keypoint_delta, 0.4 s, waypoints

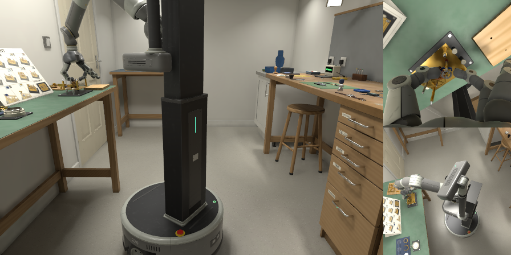R -708 174 1542, 0 100 1, 69 -1 72, 27, tips 0 -26 158, 30 125 157, 0 24 160, -30 125 157. Base. Camera 1130, 0 30 96, 100 0 0

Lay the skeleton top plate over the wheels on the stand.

R500470500t500500500i500500500m500500500r500500499
